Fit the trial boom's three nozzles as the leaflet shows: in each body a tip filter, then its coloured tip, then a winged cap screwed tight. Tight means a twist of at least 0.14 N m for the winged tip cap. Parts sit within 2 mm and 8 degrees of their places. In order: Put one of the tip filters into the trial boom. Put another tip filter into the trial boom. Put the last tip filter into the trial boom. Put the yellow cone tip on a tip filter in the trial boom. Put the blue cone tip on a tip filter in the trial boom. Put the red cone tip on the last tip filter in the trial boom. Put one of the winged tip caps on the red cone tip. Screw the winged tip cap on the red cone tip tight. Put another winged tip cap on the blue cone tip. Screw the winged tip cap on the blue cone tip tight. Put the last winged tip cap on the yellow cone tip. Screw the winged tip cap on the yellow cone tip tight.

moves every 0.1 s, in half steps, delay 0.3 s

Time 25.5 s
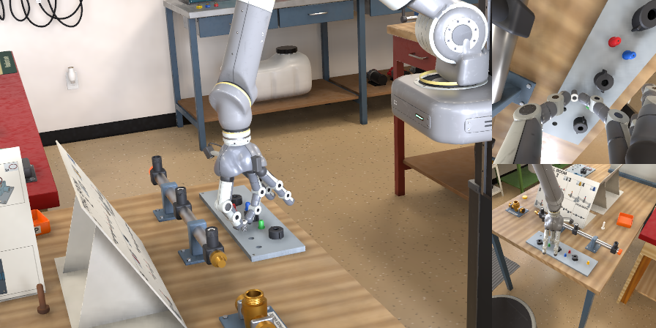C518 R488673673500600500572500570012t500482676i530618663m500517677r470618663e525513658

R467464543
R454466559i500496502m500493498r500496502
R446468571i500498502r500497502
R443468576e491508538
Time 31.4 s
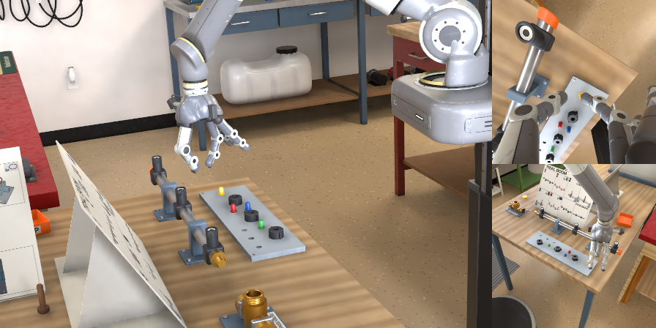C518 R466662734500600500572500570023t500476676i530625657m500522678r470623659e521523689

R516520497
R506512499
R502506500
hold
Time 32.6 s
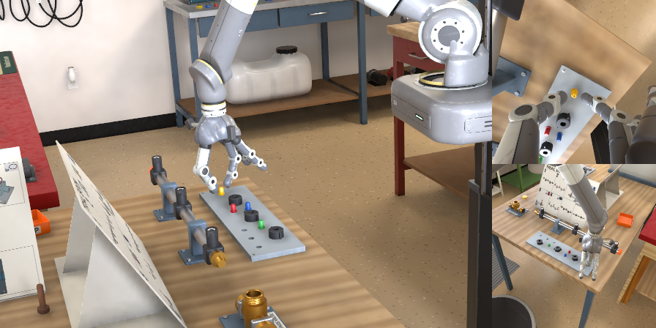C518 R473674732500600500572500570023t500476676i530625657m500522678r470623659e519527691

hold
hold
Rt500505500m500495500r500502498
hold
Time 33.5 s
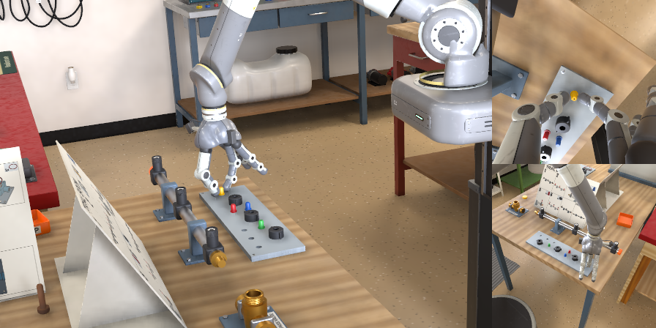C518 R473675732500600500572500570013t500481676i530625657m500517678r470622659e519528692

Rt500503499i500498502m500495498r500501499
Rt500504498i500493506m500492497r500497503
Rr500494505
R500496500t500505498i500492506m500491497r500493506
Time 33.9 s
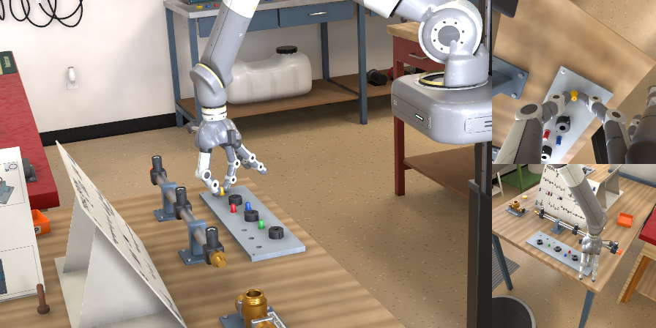C518 R473675732500600500572500570009t500483676i530624657m500515679r470622660e519528692

R500488500t500505498i500492506r500493505
R501480492i500492506r500495504
R502472475i500492505r500497502
R500468455i500492505
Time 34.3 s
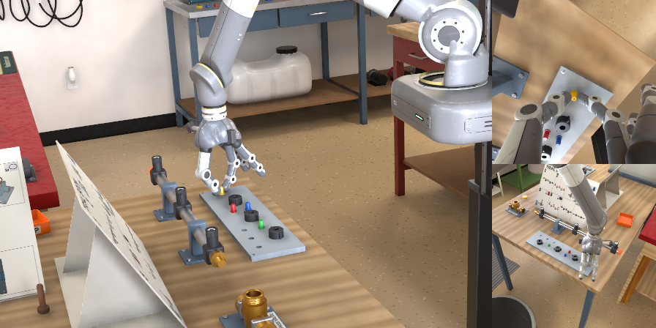C518 R473674732500600500572500570007t500484676i530616664m500514678r470614666e519528691

R499470431i500492505
R498472413i500493504e511464449
R498472403i500494503r500503498
R500474398
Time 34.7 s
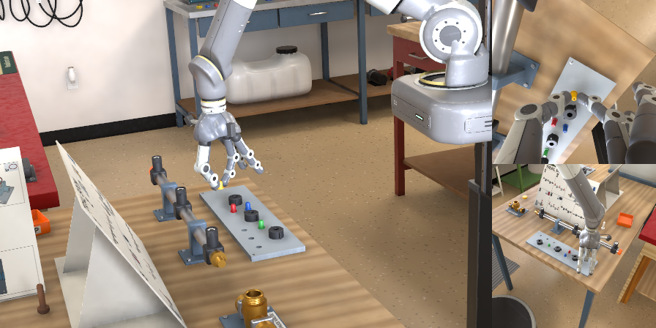C518 R473667723500600500572500570007t500484676i530606670m500514678r470608670e522521684

R501476396
R499476396
R499476396
R499476396
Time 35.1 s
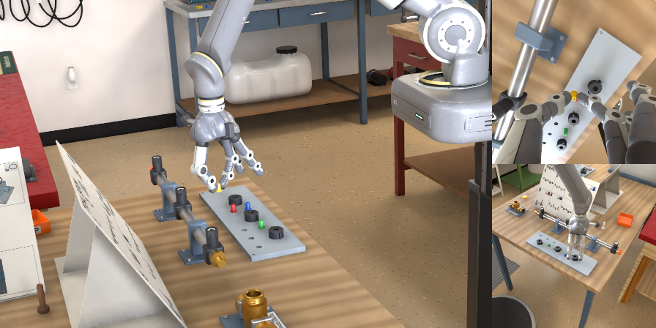C518 R473662700500600500572500570007t500484676i530600673m500514678r470610669e525514670

R499476396
R499478396
R499478394e525486447
R499480394
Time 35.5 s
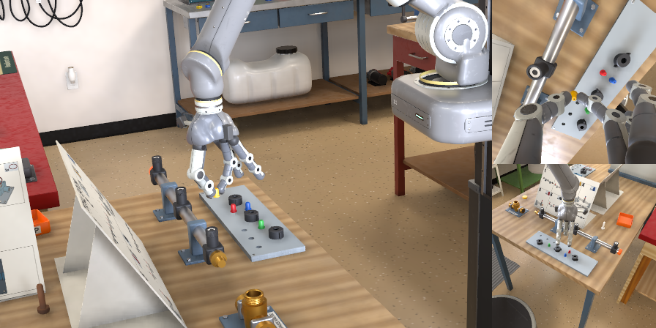C518 R473656677500600500572500570007t500484676i530600673m500514678r470611669e530509656

R499480396
R499480394
R499480394
R498480401
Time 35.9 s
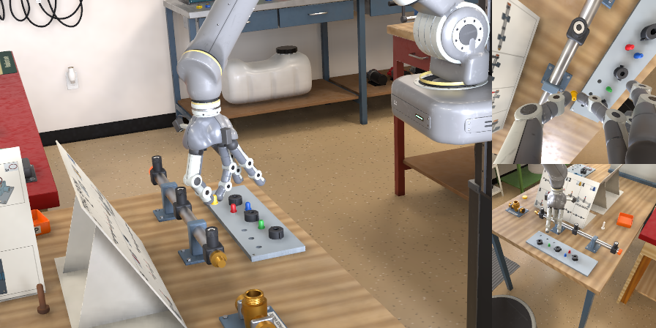C518 R473652654500600500572500570007t500484676i530600673m500514678r470611669e535506643

R499482409
R499484419
R500488435
R500492453
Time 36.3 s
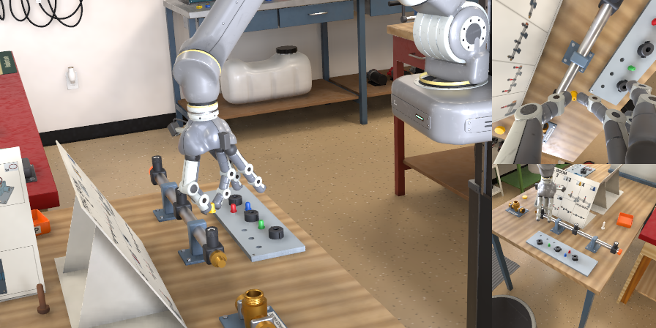C518 R473647632500600500572500570007t500484676i530600673m500514678r470611669e541506632

R501494471
R499496486
hold
hold
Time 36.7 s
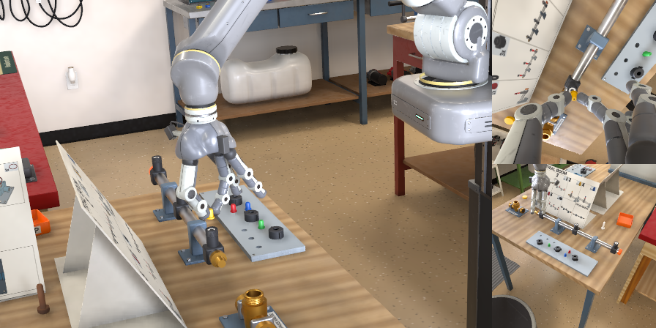C518 R474645621500600500572500570007t500484676i530600673m500514678r470611669e543506627

hold
R500508502
R500518502
R500522502
R498518502
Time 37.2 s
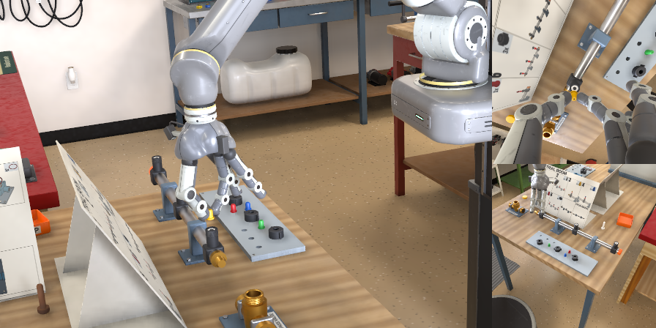C518 R473645620500600500572500570007t500484676i530600673m500514678r470611669e543507627

R500514502
R500512502
R500510502
R500508500
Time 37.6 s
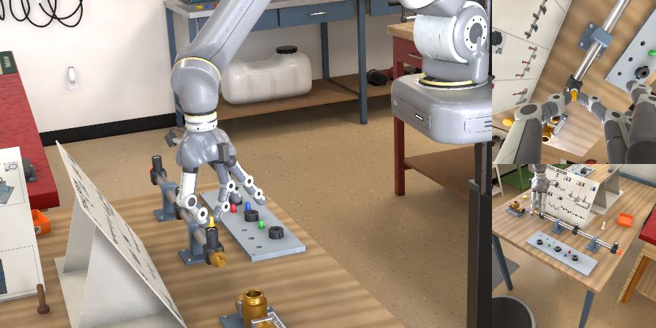C518 R473649620500600500572500570007t500484676i530600673m500514678r470611669e541509626

hold
hold
Rt500504499m500494498
Rt500501499m500498499
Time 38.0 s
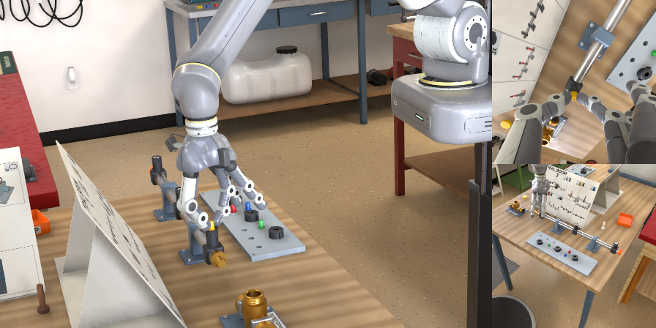C518 R473651621500600500572500570007t500484676i530600673m500514678r470611669e540509626

Rt500499500m500501500
Rt500498500m500502500
Rt500497500m500503500
Rt500495500m500504500
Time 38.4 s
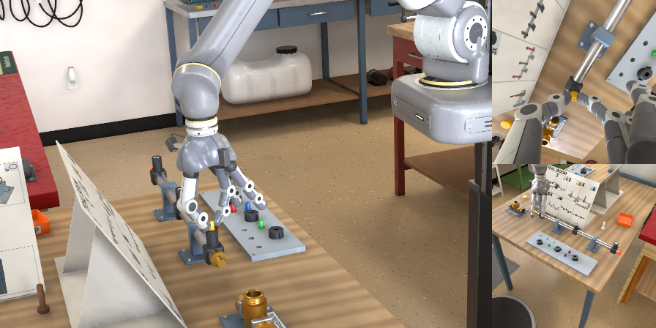C518 R473651620500600500572500570009t500483676i530600673m500515678r470611669e540509626

Ri500512493m500504500r500507495
Ri500515491
Ri500516490
Ri500512491r500505496
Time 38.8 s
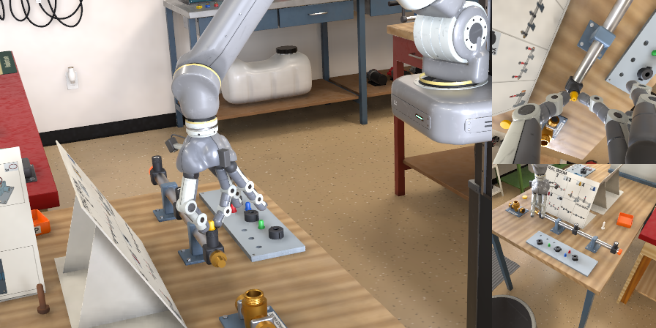C518 R474652620500600500572500570017t500479676i530602672m500519678r470611668e540510626

R500498500i500510492r500505496
R500492500i500508494r500505496
R500484502r500505496e506488511
R502472510r500505495
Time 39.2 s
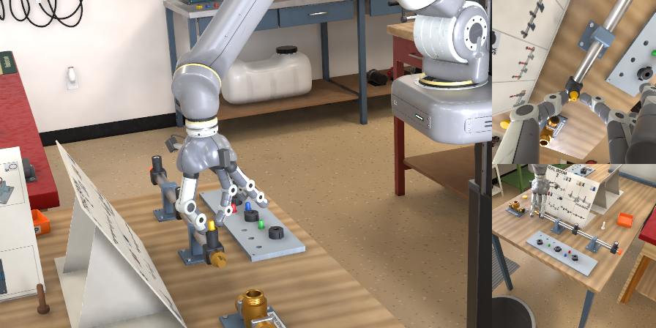C518 R473651620500600500572500570019t500478676i530619661m500520678r470617664e540509626

R505468526500498500500r500505496
R511478551500494500500
R518494576500492500500
R519508594500490500500r500504496
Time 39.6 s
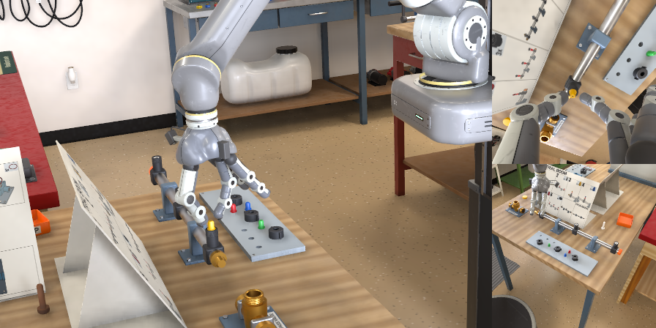C518 R474646623500600500571500570019t500478676i530625657m500520678r470620661e542506629

R521516600500490500500
R521520602500490500500
R521522602500490500500r500504496
R521526600500488500500r500503497
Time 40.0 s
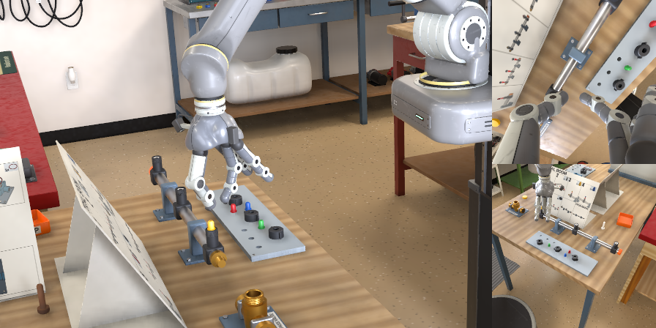C518 R478647642499600500566501575019t500478676i530625657m500520678r470622660e542502639

R521528600500488500500
R522530600502490498500
R522532598502490500500
R520534598500490500500r500503497e479514575
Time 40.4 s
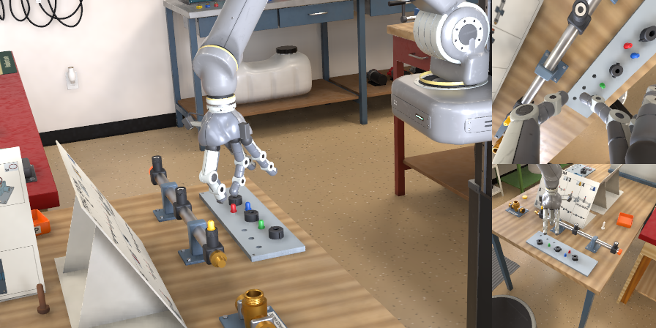C518 R482653665499600499559501581019t500478676i530625657m500520678r470621660e537502652

R520534598500490500500
R519534592500490500500
R517532580500490500500r500503497
R516530562500490500500
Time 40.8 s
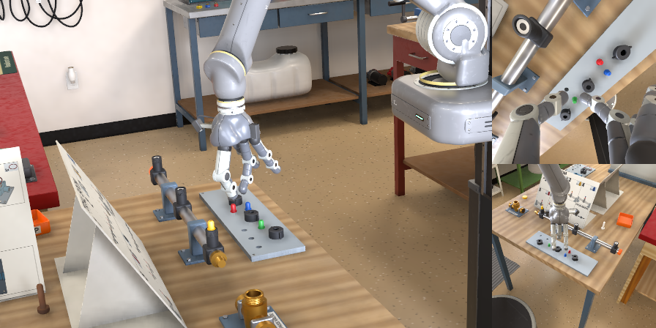C518 R487660687500600500552500585019t500478676i530625657m500520678r470620661e532506667

R511526549500492502500r500503497
R505522529500494502500r500503497
R503514516r500503497
R503508506502498500500
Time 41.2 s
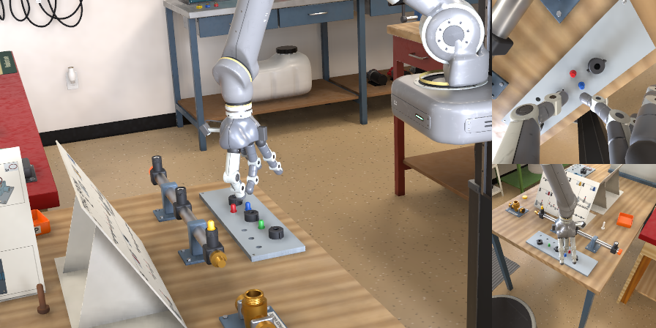C518 R490667701500600499545501589019t500478676i530625657m500520678r470618663e529510679

hold
hold
Rr500506495
R500500500
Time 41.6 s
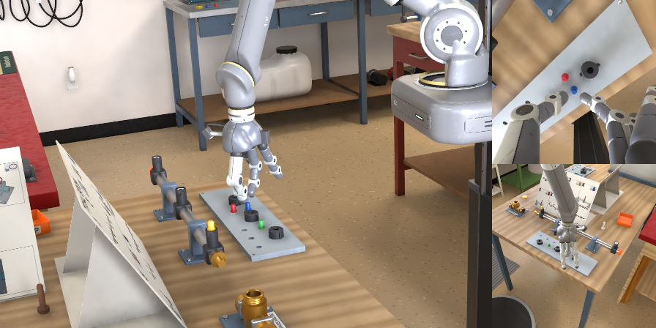C518 R490669703500600500543500590019t500478676i530625657m500520678r470616665e528512681

R500508500
R500518500r500505496
R498524500r500505496
R498522500r500505496
R500516500r500504496
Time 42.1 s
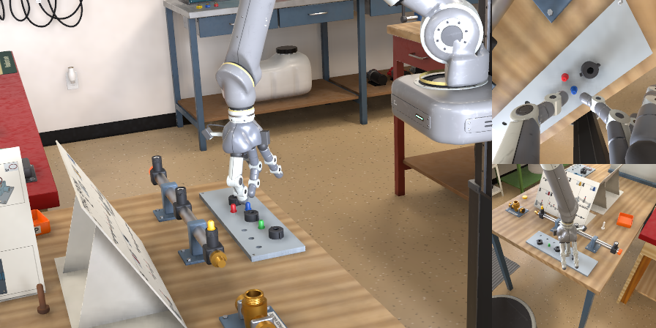C518 R490670703500600500544500590019t500478676i530625657m500520678r470618663e527513681

R500510500
hold
hold
hold
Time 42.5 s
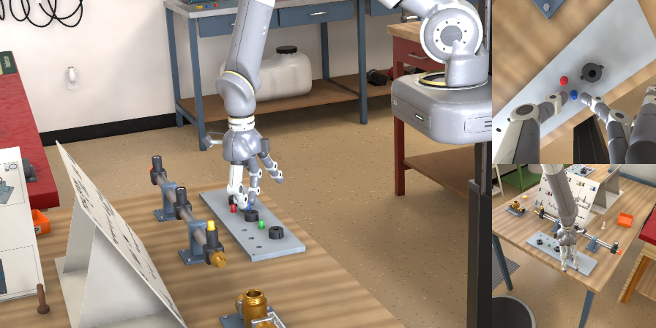C518 R490675704500600500543500590019t500478676i530625657m500520678r470623659e525516682

Rt500504500m500495500
Rt500505500m500494500
Rt500505500
Rt500505500m500494500
Rt500505500m500494500
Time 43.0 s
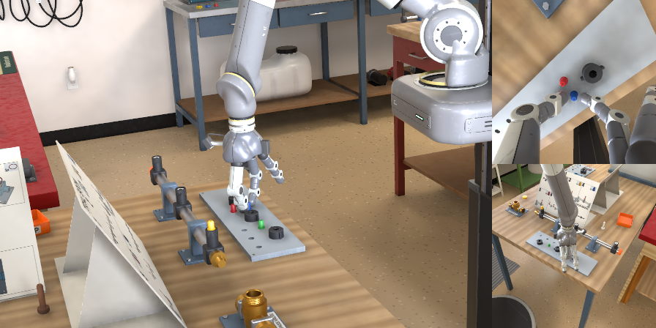C518 R490675704500600500543500590014t500480676i530625657m500517678r470624657e525516682

Rt500501499m500496498
Rt500504498i500497502m500493496r500495504
Ri500493506m500492496r500493506
Rt500506498i500492507m500492497r500492506
R500494500i500492506r500492506
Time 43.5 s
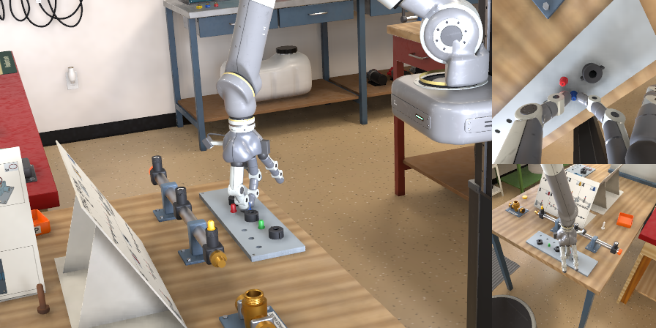C518 R490675704500600500544500590008t500482676i530624657m500514679r470624657e525516682

R500484498i500492506r500492506
R495470497r500492505
R488458492i500492505m500491497r500492505
R470450481r500492505
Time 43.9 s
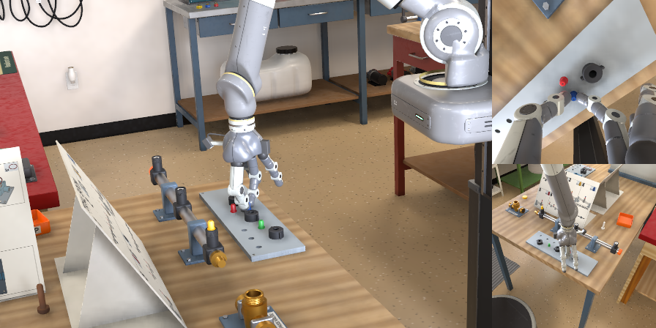C518 R490674704500600500544500590007t500483676i530615665m500514678r470615664e526515682

R454446472
R440446462i500495503r500494504
R431448458i500495503r500495503
R428454454e496500466
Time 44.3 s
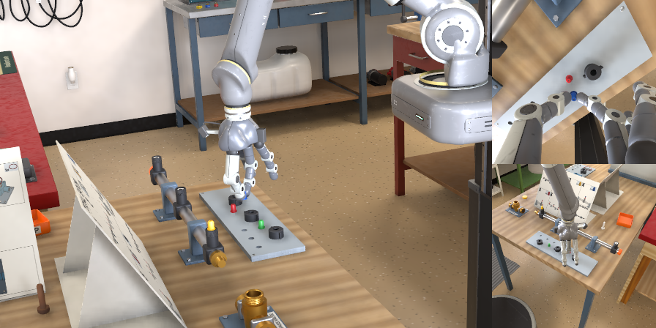C518 R485664701499600500544500590007t500483676i530607670m500514678r470606670e529509675

R427458455
R429462456
R435466459
R447474467
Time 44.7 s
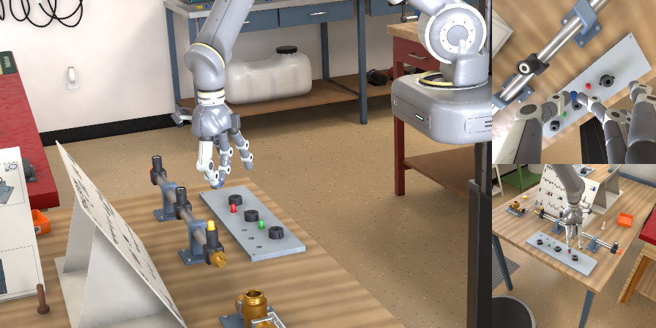C518 R470653691500600500544500590007t500483676i530602673m500514678r470601673e529508667

R459480477
R473488485
R484492489
hold
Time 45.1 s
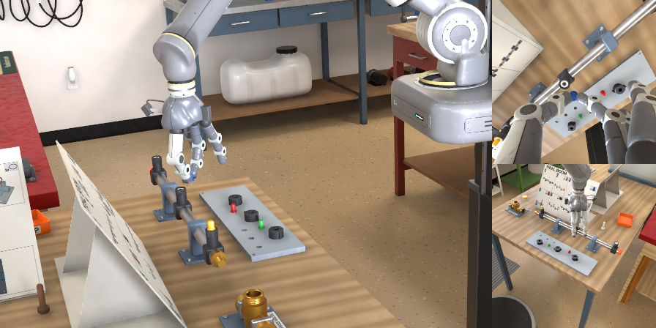C518 R457646683500600500544500590007t500483676i530602673m500514678r470600674e527511662

hold
hold
R498500500
R498502500
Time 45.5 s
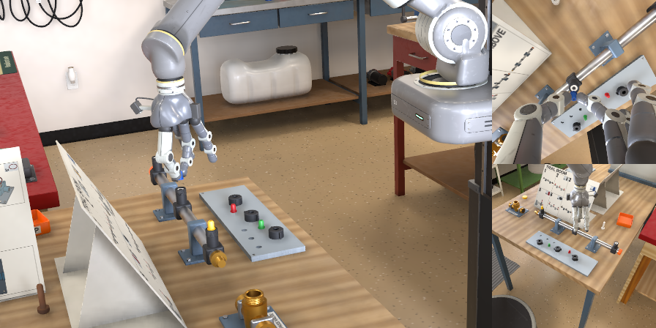C518 R454645681500600500544500590007t500483676i530602673m500514678r470600674e527511661

R500508500
R498516502
R498520502
R498518500
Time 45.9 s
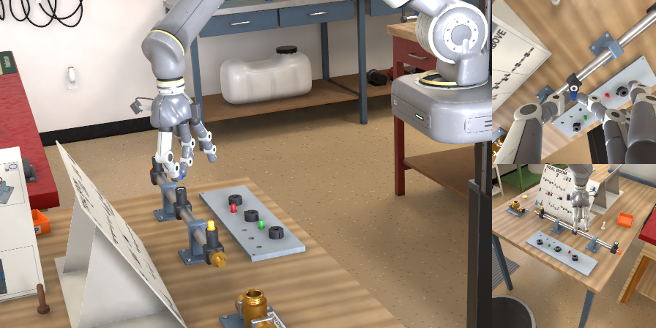C518 R454645681500600500544500590007t500483676i530602673m500514678r470600674e526512661

R500516500
R500512500
R500510500
R500508500
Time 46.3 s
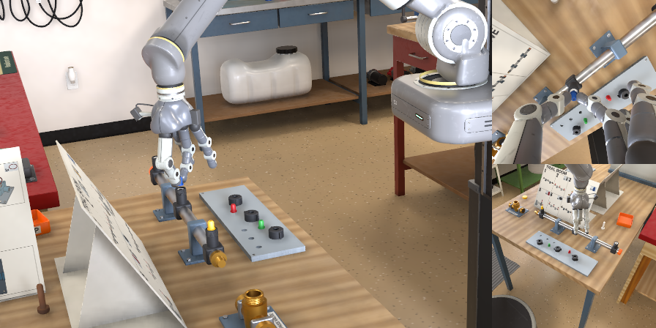C518 R454649681500600500544500590007t500483676i530602673m500514678r470600674e524514661

hold
hold
Rt500504499i500499500m500494498
Rt500501499m500498499
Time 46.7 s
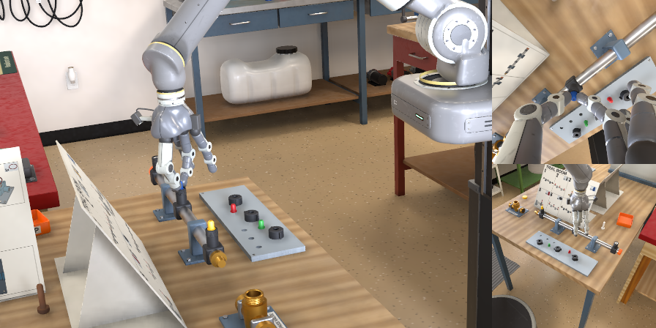C518 R454651681500600500543500590007t500483676i530602673m500514678r470600674e524515661

Rt500499500i500501500m500501500
Rt500498500i500501500m500502500
Rt500497500m500503500
Rt500495500m500504500
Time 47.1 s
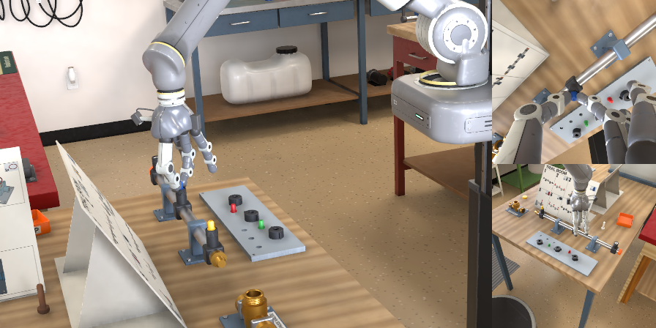C518 R454651681500600500543500590008t500483676i530601673m500514678r470600674e524515661

Rt500495500i500511493m500505500r500512493
Rt500497500i500514491r500516490
Ri500514490r500518488
Ri500512491r500514490
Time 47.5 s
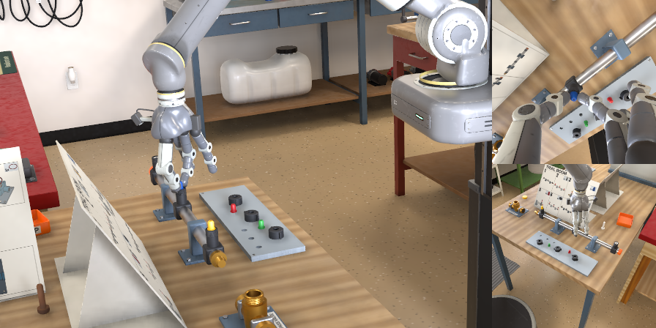C518 R454652681500600500544500590015t500479676i530602673m500518678r470601674e524515661

R500498500i500510492r500509492
R500492500r500506495
R500484500i500503497
R502470502500504500500
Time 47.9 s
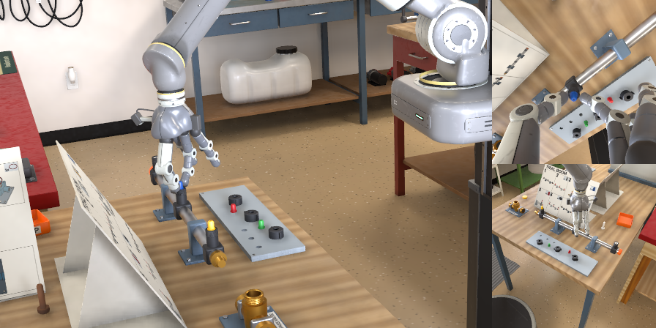C518 R454651681500600500544500590020t500477676i530619662m500521678r470620661e524515661

R507460507500508500500i500501499
R526470520500510500500i500504496
R547490534500514498500
R559518546500518498500i500504496
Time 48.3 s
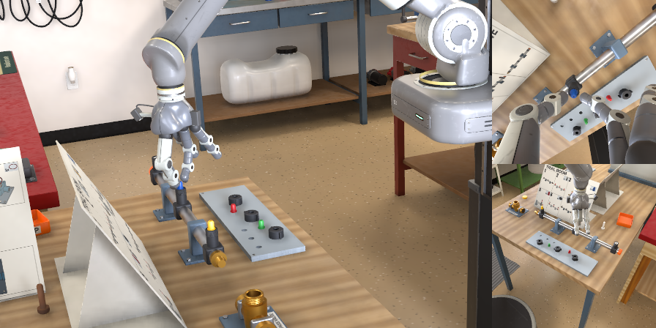C518 R454647681499600500545500589020t500477676i530621660m500521678r470625657e527512661

R562540548500520500500i500504496
R563556545500522500500i500503497
R559560542500524500500
R552562537500524500500
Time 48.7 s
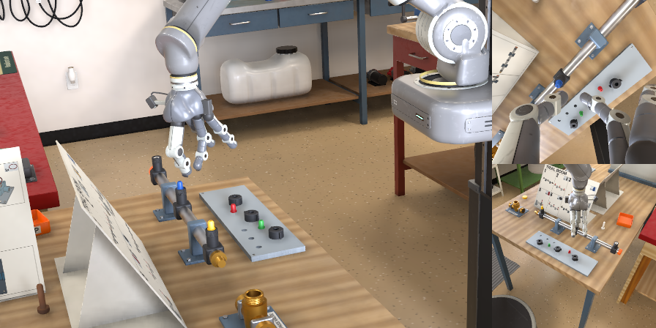C518 R464647689500600500556500583020t500477676i530622659m500521678r470625657e530508664

R545558532500522500500i500503497e485520531
R535550524500518500500e485520527
R524540518500516500500e487518519
R514528510502512500500e490514510
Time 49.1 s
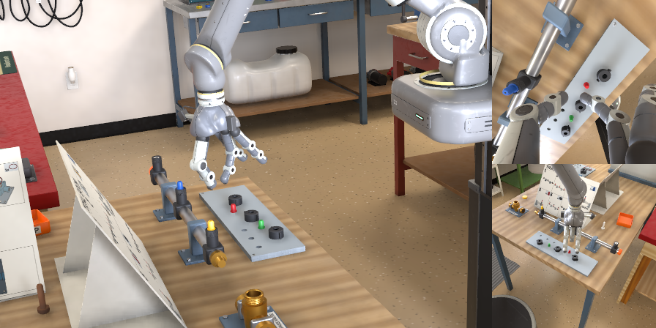C518 R477660698500600500570500572020t500477676i530621660m500521678r470625657e527512671

R507518505502508500500i500503497e492510503
Re496504501
hold
Ri500503497
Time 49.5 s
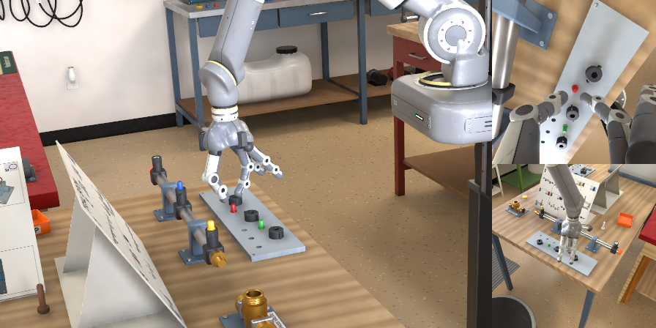C518 R481668702500600500577500564020t500477676i530621661m500521678r470625657e524515673

hold
R500502500i500503497
R500510500i500503497
R500520500i500503497
R500524500i500503497
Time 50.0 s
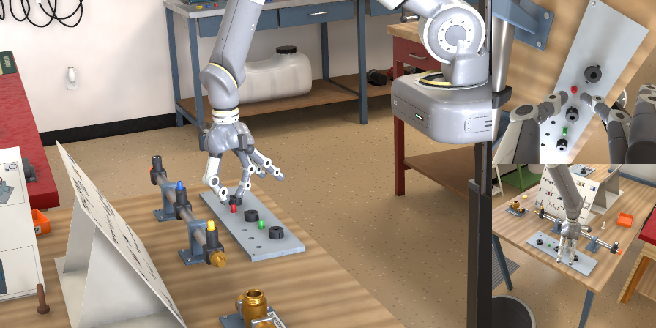C518 R481669702500600500578500563020t500477676i530618663m500521678r470625657e524515674

R500522500
R500516500i500505496
R500510500
R500504500
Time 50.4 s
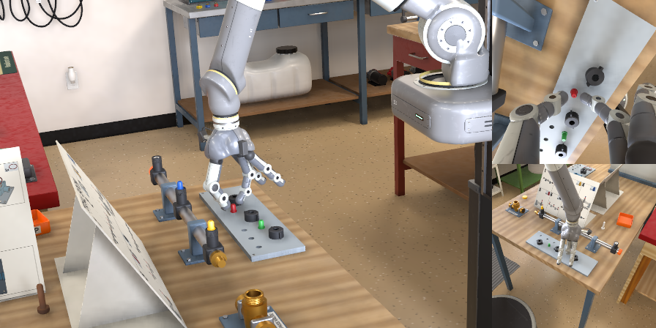C518 R481674702500600500577500563020t500477676i530616665m500521678r470625657e522519675

Ri500505496
Ri500505496
hold
Rt500504500m500495500
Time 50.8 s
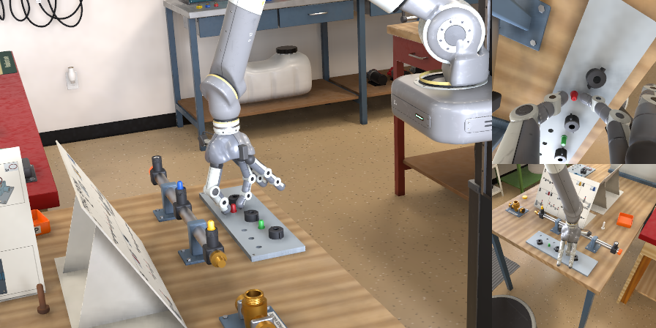C518 R481675702500600500578500563020t500477676i530621660m500521678r470625657e521519675

Rt500505500m500494500
hold
Rt500505500m500494499
Rt500505500m500494499
